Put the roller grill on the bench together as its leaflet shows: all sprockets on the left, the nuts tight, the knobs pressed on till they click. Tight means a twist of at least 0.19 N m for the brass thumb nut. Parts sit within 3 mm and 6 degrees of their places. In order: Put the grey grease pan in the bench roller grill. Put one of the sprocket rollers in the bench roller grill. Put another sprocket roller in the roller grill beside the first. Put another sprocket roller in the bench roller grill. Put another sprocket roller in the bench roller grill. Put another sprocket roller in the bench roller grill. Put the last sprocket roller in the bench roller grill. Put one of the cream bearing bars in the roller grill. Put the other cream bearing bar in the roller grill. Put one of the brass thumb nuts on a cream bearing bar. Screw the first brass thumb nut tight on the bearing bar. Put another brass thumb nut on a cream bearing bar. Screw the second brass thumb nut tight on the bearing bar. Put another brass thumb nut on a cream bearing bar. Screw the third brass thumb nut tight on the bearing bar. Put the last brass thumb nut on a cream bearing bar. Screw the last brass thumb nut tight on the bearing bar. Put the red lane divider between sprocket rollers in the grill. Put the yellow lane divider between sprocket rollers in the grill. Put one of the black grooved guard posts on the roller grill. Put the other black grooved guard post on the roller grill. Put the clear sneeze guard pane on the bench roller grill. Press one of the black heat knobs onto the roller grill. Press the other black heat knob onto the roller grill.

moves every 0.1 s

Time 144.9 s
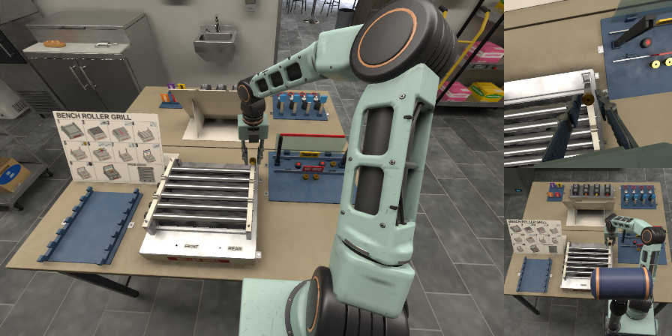C551 R504643382500600500600500504030e549529321 E503550

hold
hold
R499500500500504500500
R499500500500523500500
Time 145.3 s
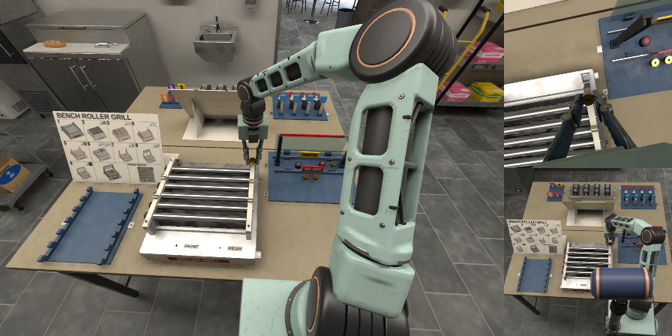C551 R504643382500600500600500498024e549528321 E503550

R500500500500543500500
R500500500500554500500
R499500500500555500500
R499501500500556500500
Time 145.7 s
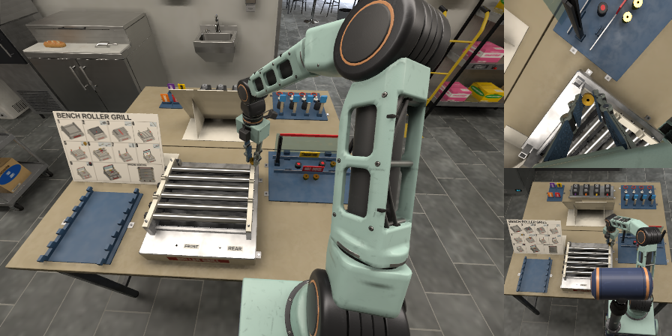C551 R505643383500600500569500428024e542526319 E503550

R499501500500554500500
R499501500500556500500
R499501500500556500500
R499501500500555500500
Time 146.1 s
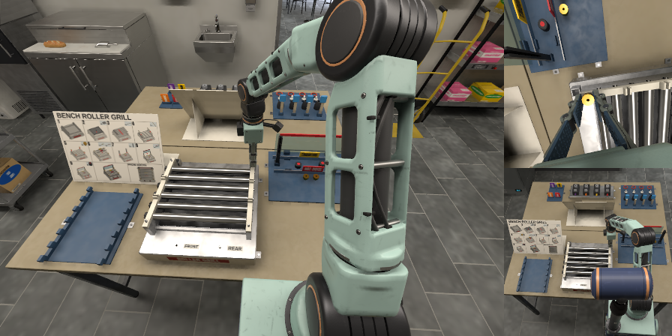C551 R504643383500600500494500400024e535523317 E503550

R499501500500556500500
R499501500500556500500
R499501500500554500500
R500501500500555500500
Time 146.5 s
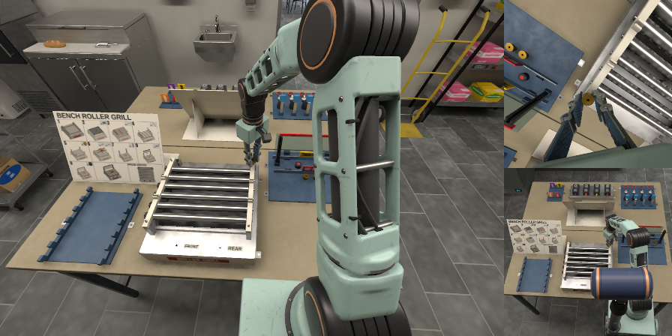C551 R504643383500600500422500438024e529522315 E503550

R500501500500556500500
R500501499500555500500
R500501499500556500500
R500502499500554500500
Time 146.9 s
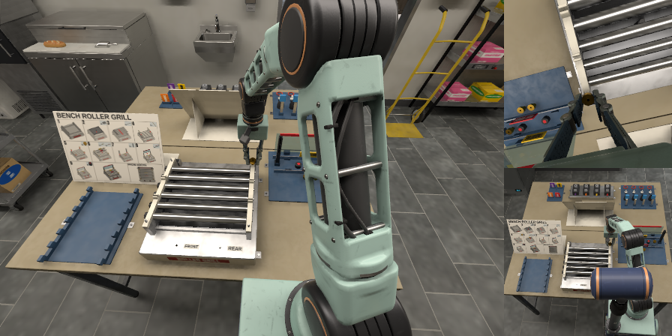C551 R504643383500600500401500515024e522522313 E503550

R500502499499554500500
R500502499499550500500
R500502499500542500500
R500502499500534499500
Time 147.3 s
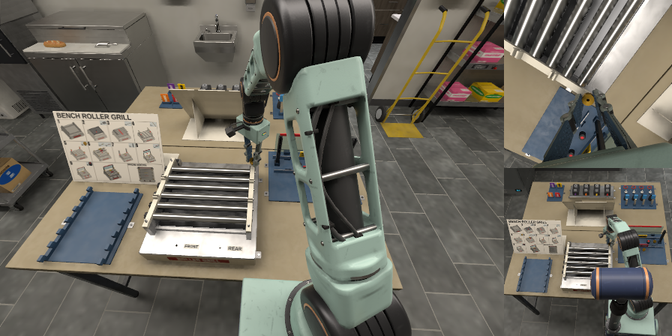C551 R504643383500600500434500575024e517522312 E503550

R500502499500527499500
R500502499499525500500
R501502499499523500500
R501502499500524500500
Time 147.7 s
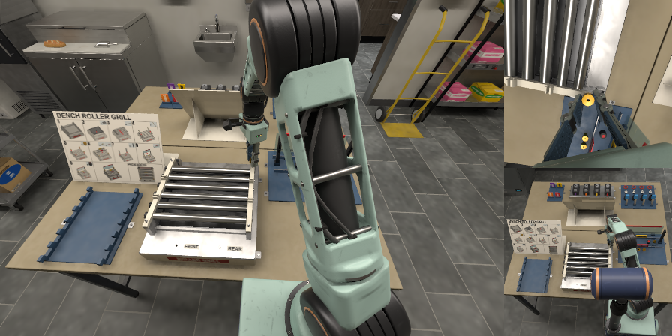C551 R504643383500600500465500594024e514523311 E503550

R501502499500524499500
R501502499499524499500
R501501499499524500500
R501501499500524500500
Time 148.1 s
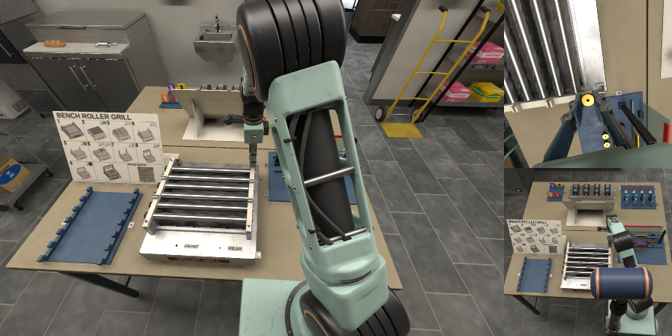C551 R504643383500600500501500600023e511523310 E503550

R501501499500524500500
R501501499500525499500
R501501499499523499500
R501501499499517500500
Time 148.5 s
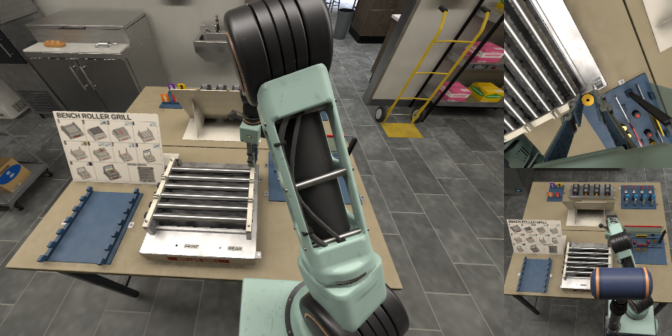C551 R505643383500600500534500594023e508524310 E503550

R500500500500493500500
R499500500501487500500
hold
hold
R499500500500499500490
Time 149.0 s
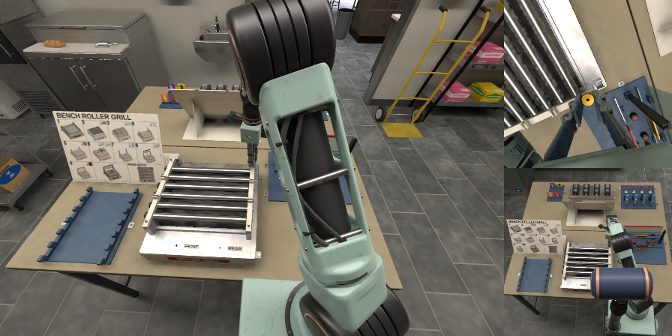C551 R504643383500600501525499597023e508524310 E503550

R499500500500500500511
hold
hold
hold
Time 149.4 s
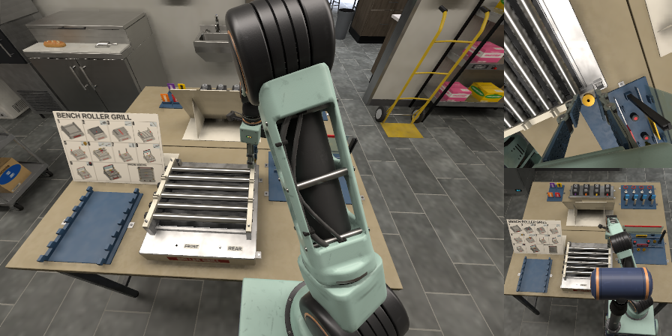C551 R504643383500600501525499597034e508524310 E503550

R501492500
R501477500
R505471501500495500500
R515480502500487500500
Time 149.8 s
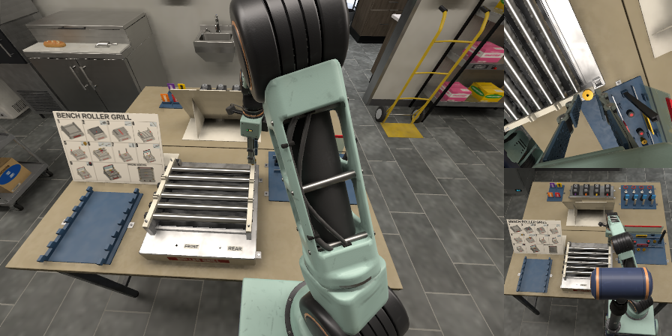C551 R505635383500600501522499598034e510521307 E503550

R527496503500477500500
R537511504500469500500
R543520504500464500500
R543520504500462501500
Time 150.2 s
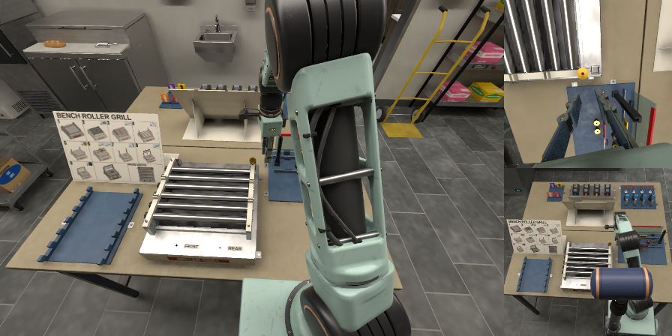C551 R520638384500600501480499598034e519520310 E503550

R544517504500461500497
R545515504500462500500
R544516505500462500500
R544516505500462500500
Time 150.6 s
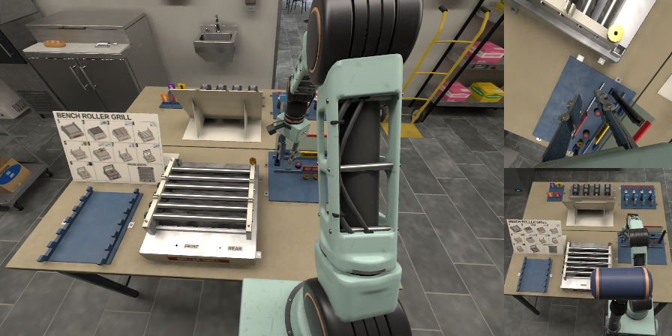C551 R539646386500600500430500571031e531523316 E503550

R544516505501462500500
R545516505501461500500
R540516504500465500500
R531516503500472500500
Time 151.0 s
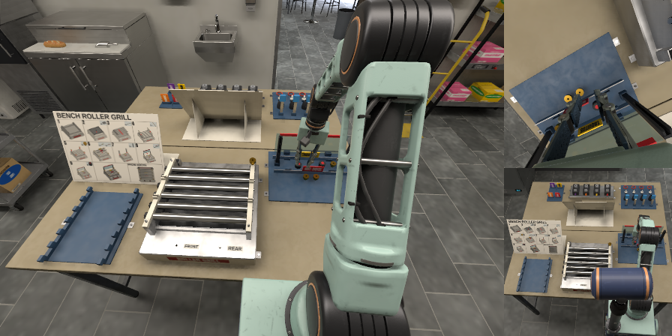C551 R556652387499600500404499529031e544527320 E503550

R520515502501482500500
R510513501501492499500
R502509500
R499507500
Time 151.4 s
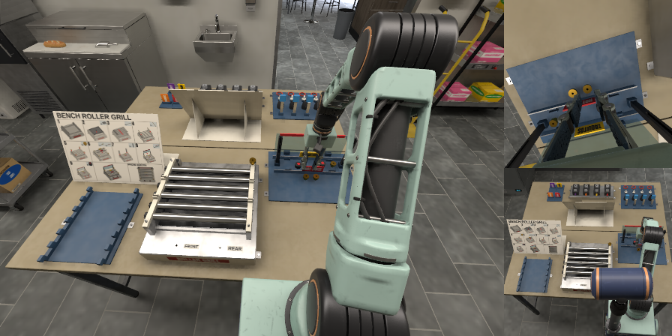C551 R563658387500600500400500507031e549530323 E503550

R500504500500500500500
hold
hold
hold
hold
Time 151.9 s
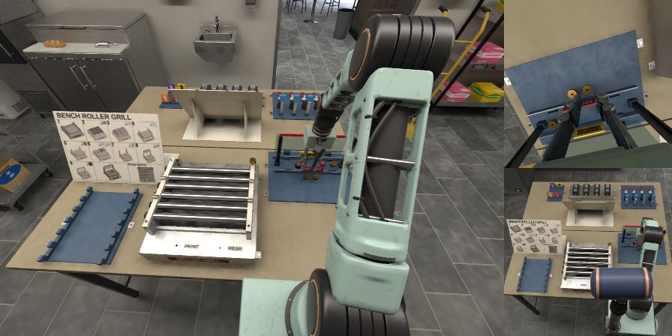C551 R563659387500600500400500507031e549531323 E503550

hold
R500509500
R501518499
R501524499
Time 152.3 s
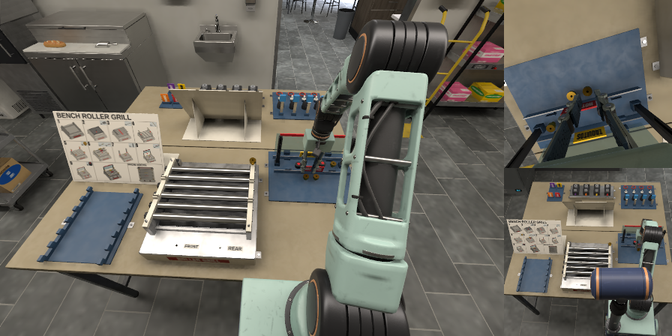C551 R564664387500600500400500507031e549533325 E503550

R500525499
R499524500
R500521501
R500513500
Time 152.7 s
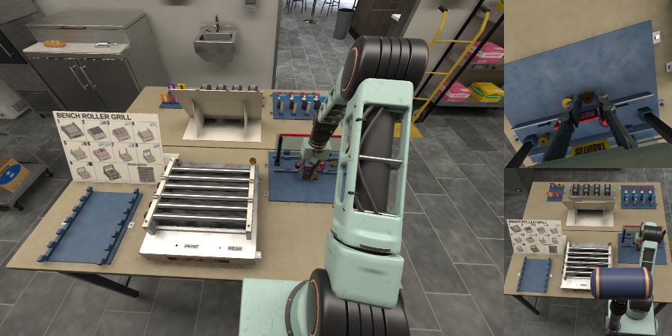C551 R563673387500600500400500507031e550538329 E503550

hold
hold
R500500500500500500484
hold
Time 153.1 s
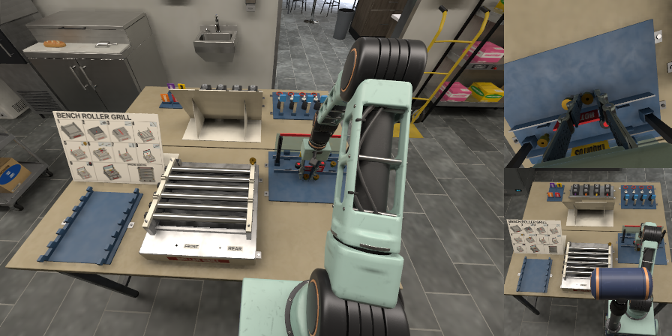C551 R563674387500600500400500507028e550539330 E503550

hold
hold
hold
hold
R499483500
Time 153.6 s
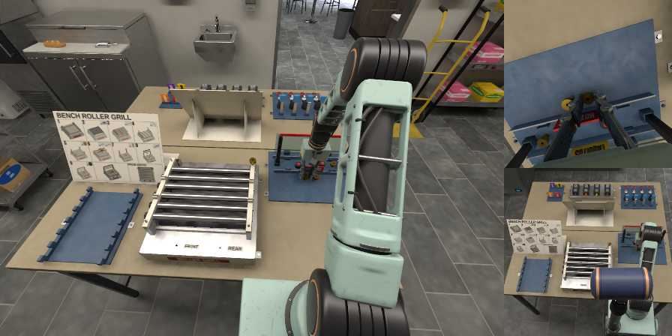C551 R563675387500600500400500507024e550539330 E503550

R496467498500497500500
R481461490500484500500
R464466483500470500500
R454471479500463500500
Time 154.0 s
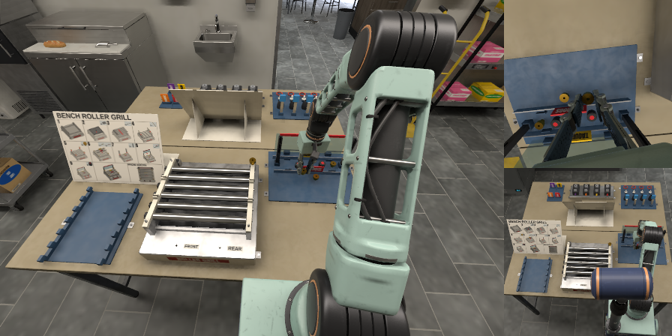C551 R555660384500600501401500484024e547528321 E503550

R452474477499461500500
R452477477499461500500
R451477478499460500500
R451476478500460500500
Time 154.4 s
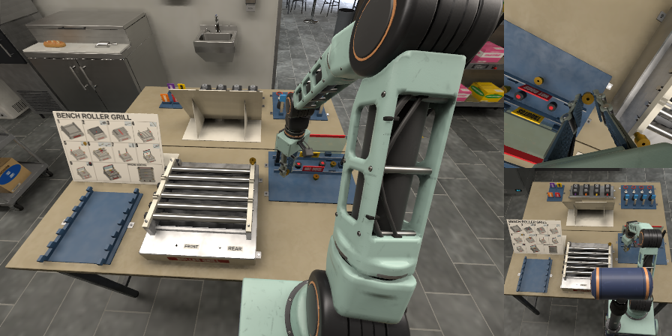C551 R534650374500600500427501432024e542519310 E503550

R452476478500461500500
R453477477499461500500
R453479478499461500500
R452483478499461501500
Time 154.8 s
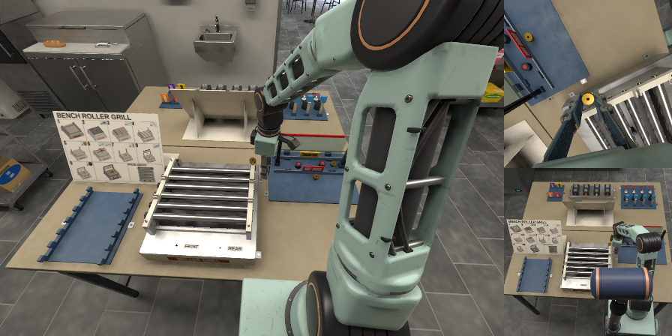C551 R513639365501600501478501402024e537513301 E503550

R453488478499462501500
R452493478499461500500
R453496478500461500500
R451497478500460501500
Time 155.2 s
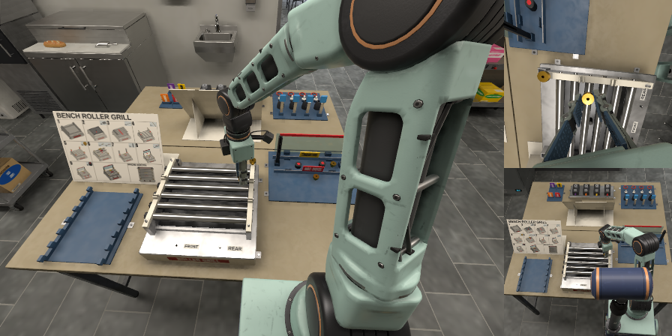C551 R492636355501600500537500407024e533512299 E503550

R453497478500462501500
R452497478500461500500
R452497478500461500500
R451497478499461501500
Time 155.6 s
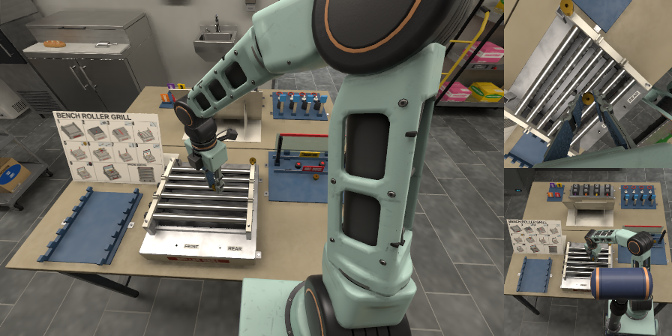C551 R471634346501600501582500443024e528514302 E503550

R452497478499461501500
R452497477500461501500
R453497478500462501500
R451496478500461501500
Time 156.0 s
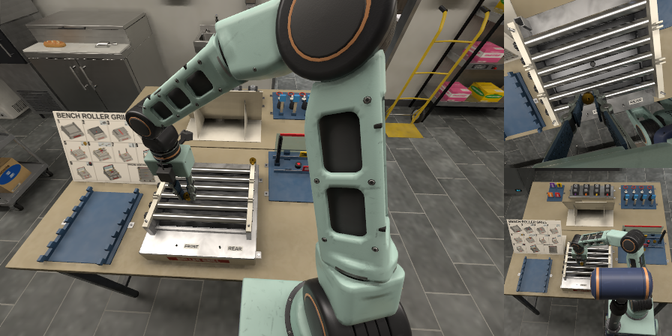C551 R450633337500600500600500498024e521519309 E503550

R451497478500461501500
R451497477500461500500
R454497479500463501500
R460500482500467501500
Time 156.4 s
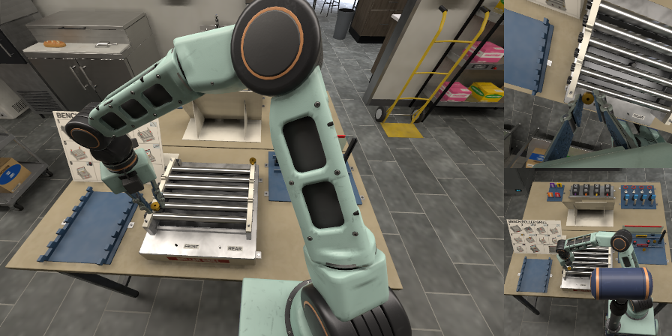C551 R431632329501600500588500548024e509528315 E503550

R469503486500475501500
R482507491500486501500
R494509497
R500507500
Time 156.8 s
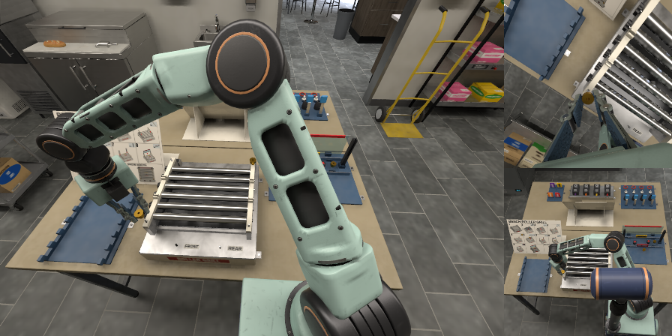C551 R420634324500600500569500573024e502533317 E503550

R501504501
R501502500500500500500
R500501500
hold
hold
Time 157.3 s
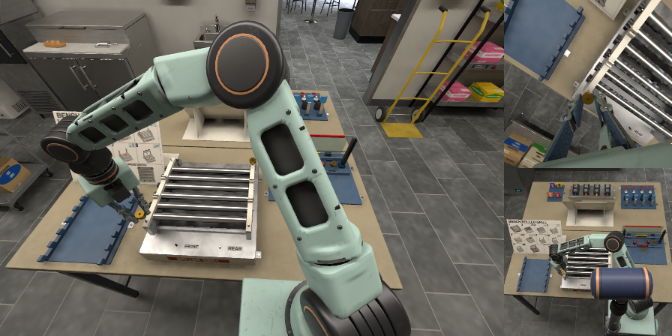C551 R420636324500600500569500573024e502533317 E503550

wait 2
R501501500
R501502500
R500504500
R500505500
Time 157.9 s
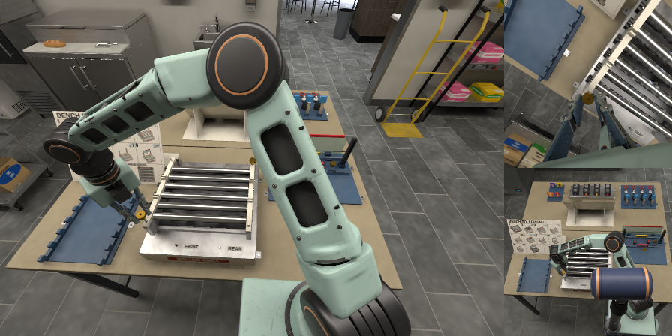C551 R420637324500600500569500572024e502534318 E503550

R500505500
R500504500
R500505499
R500505499
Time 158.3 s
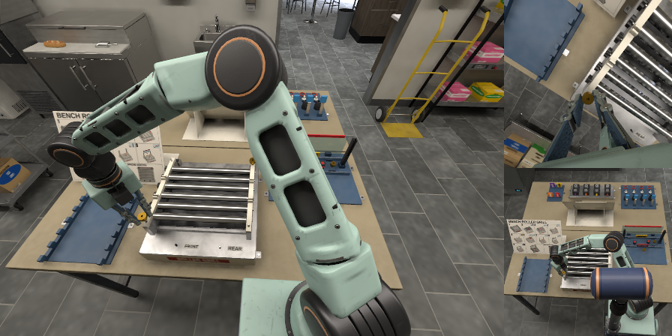C551 R420640324500600500569500573024e501534318 E503550

R500504500
R499504500
R500505500
R500505500
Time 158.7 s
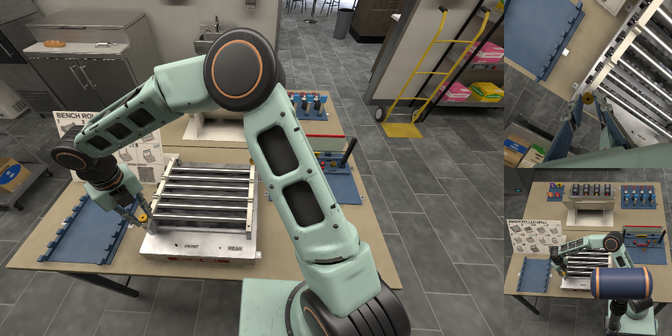C551 R420641324500600500569500573024e501535318 E503550

R500505500
R500504500
hold
hold
R499500500
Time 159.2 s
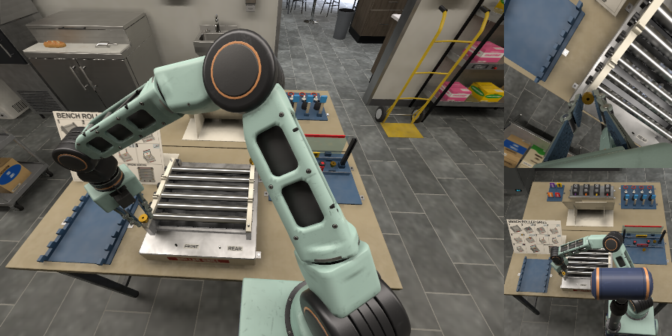C551 R420642324500600500569500573024e500536319 E503550

hold
hold
hold
R500500500
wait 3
R500502500500525500500
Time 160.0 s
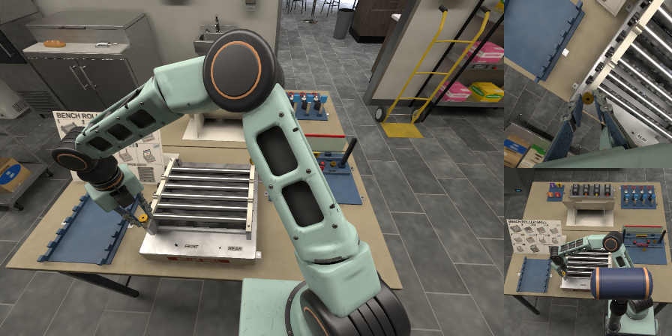C551 R420642324500600500569500573024e500536319 E503550

R500503500500550500500
R500504500500559500500
R501504499500561500500
R501504499499560500500
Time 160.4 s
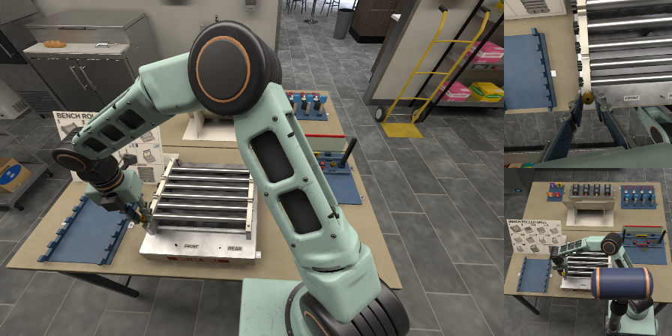C551 R420642324499600500600501502024e497531312 E503550

R501504499499561499500
R501504499499560499500
R501505499500561499500
R501505499500561499500
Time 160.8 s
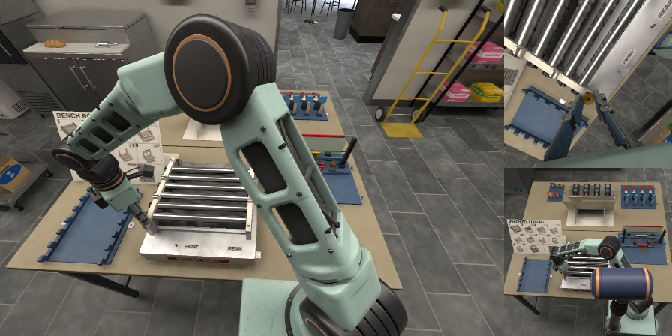C551 R420642324499600500563501422024e494528305 E503550

R501505499499560499500
R501505499499560499500
R502505499499561499500
R502505499500560499500
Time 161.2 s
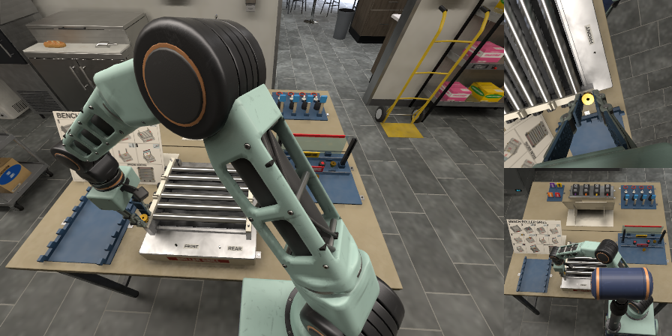C551 R420642324499600500480500402024e491525298 E503550

R502505499500561499500
R502505499499561499500
R502505499499562499500
R502505499499561499500
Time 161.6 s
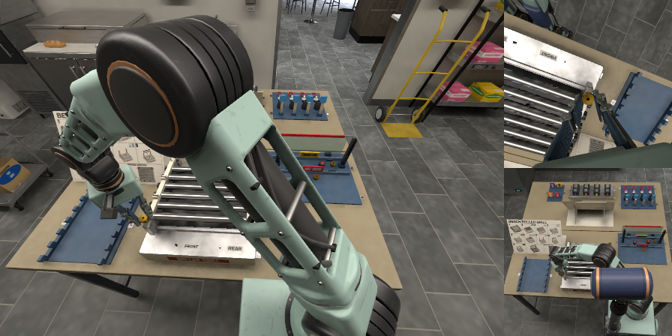C551 R420642324499600500410499456024e487524292 E503550

R502506499500560499500
R502506499500561499500
R502506499499561499500
R502506499499561499500
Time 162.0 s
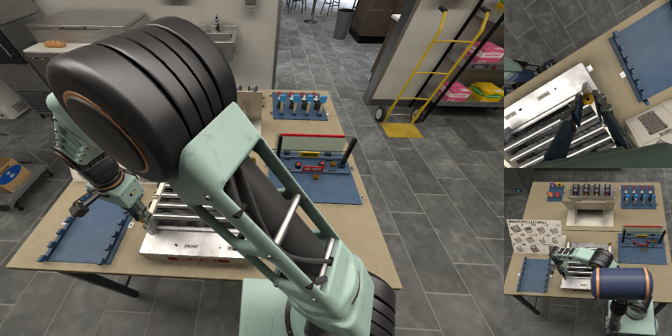C551 R420642324499600500410499543024e484524286 E503550

R502506499500560499500
R502506499500562499500
R502506499500557498513
R502506499499535498500
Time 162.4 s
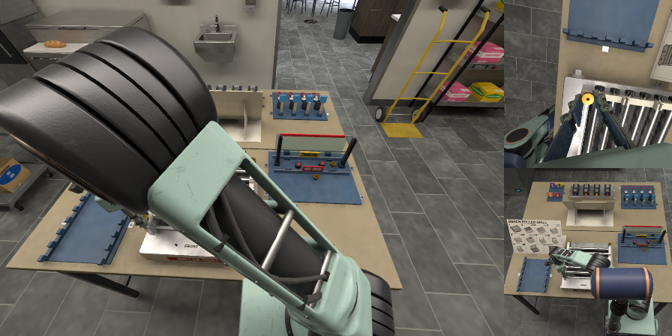C551 R420642324499600500465499594024e480525280 E503550

R502506499500514499500
hold
R501499499500500500500
R500500500
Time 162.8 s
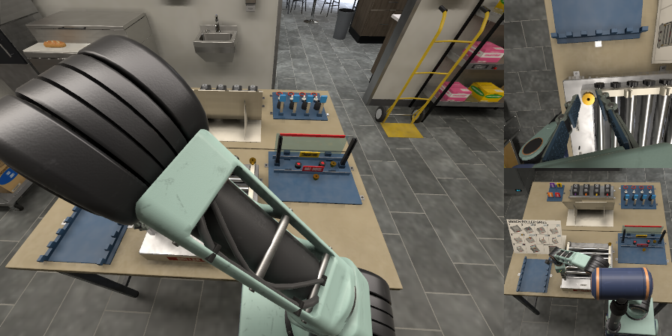C551 R420643324500600500486500599037e479525279 E503550

hold
hold
hold
R500500500500475500500
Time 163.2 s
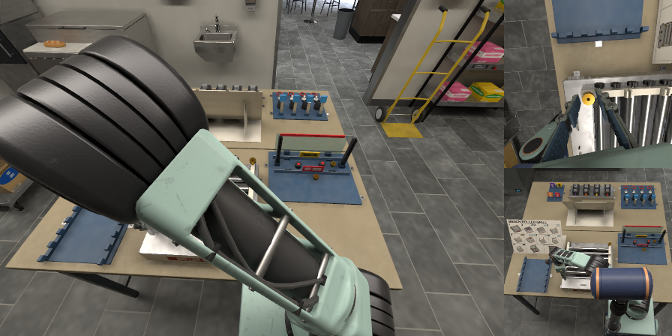C551 R420643324500600500481500598037e479526279 E503550

R500500500500450500500
R500500500500441501500
R500500500500441501500
R500500500500441500500
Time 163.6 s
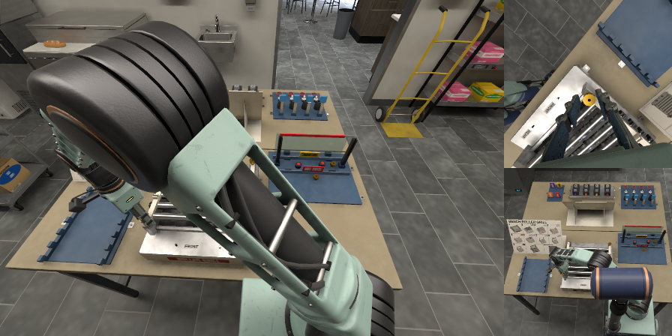C551 R420643324500600500413500549037e483525284 E503550

R499500500500439500500
R499500500500440500500
R500500500500440500500
R500500500500440500500
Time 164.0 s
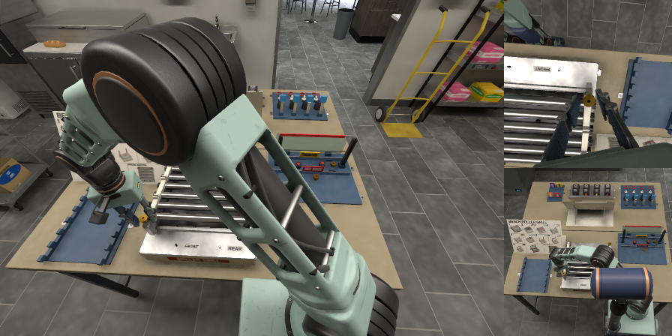C551 R420643324500600501407500463037e486525291 E503550

R500500500499440500500
R500500500499440500500
R500501501500441500500
R500501500500440500500
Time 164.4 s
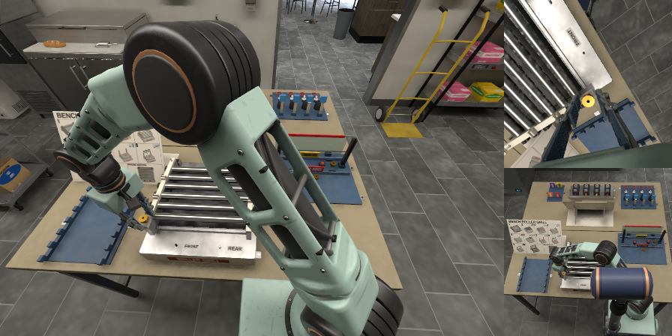C551 R420644324500600500472500404037e490526297 E503550

R500500500500440500500
R500500500500440500500
R500500500500441500500
R499501500500441500500
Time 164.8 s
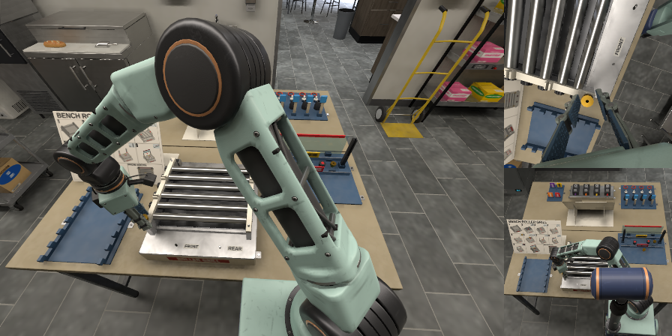C551 R420644324500600500557500418037e493528304 E503550

R499500500500441500500
R500500500500440500500
R500500500500441500500
R500500500500440500500
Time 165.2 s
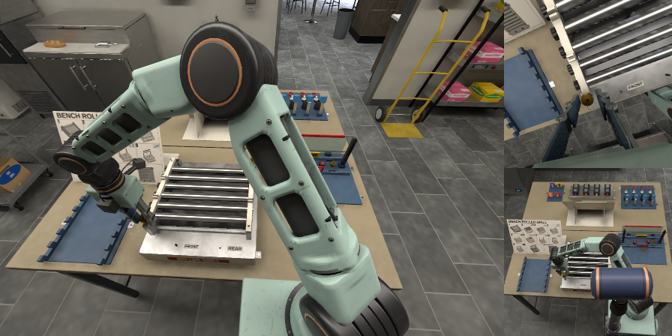C551 R420644324500600500600500495037e496531311 E503550

R500500501500440501500
R500501501500441500500
R500501500500445500500
R500500500500466500500
